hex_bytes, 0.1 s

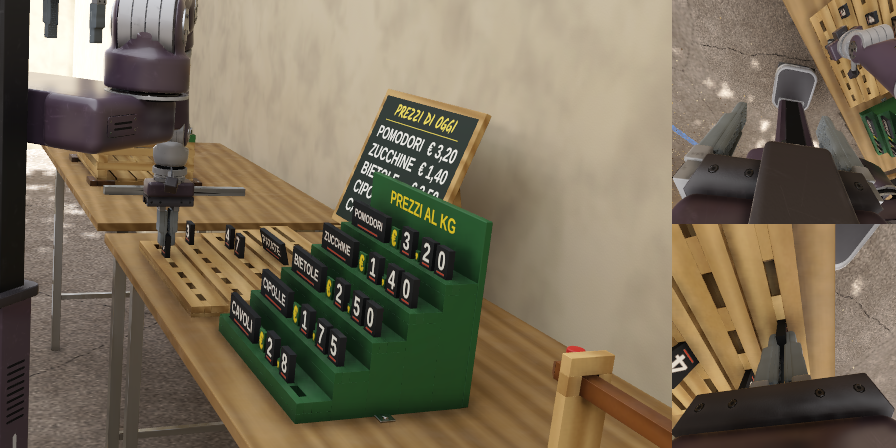R -306 490 1880, 0 100 0, -92 0 -39, 9. L -499 91 1838, 0 100 0, 93 0 -37, 94. Base. Camera 545, 2 22 98, 100 -9 0

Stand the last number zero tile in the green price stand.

8007FE75E800800800FFF800800800800800800000800800800
